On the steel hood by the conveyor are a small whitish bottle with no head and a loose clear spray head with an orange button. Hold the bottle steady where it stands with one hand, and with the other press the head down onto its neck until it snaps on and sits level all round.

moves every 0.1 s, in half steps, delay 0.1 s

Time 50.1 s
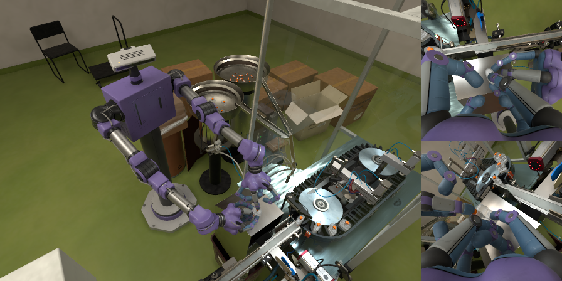C545 R549764385588538528464593489000t500521648i508500678m500477604r457500679 L551750390510587452462459417015t500500679i534500632m500466632r466500632

L498514500
Ri500500499r501500500 L500520502
Rt500504495i499500499 L500526502t500497499
L500530502t500497498
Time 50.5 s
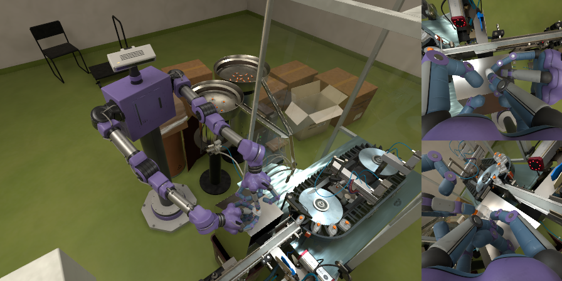C545 R549763385588538528464593489000t500522648i508500677m500477604r457500679 L551750390511587452462459417015t500500679i534500632m500466632r466500632

Ri498500499 L498532502
Rt500505494i497500499 L498538502t500498499
L498544504t500502501
Ri498499500 L499546506
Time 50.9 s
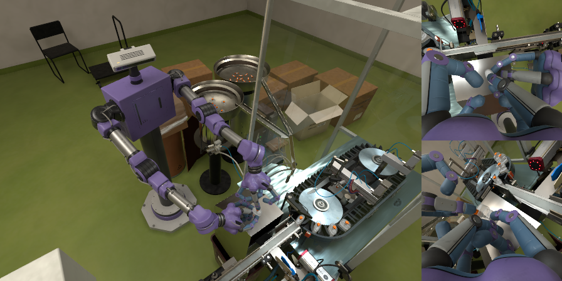C545 R549763385588538528464593488000t500521648i508500678m500477603r458500679 L551750389511586451462458418012t500498678i534500632m500466632r466500632

Lt500505502
Ri498498499 L498546504t500503501
Rt500504495 Lt500503501
hold
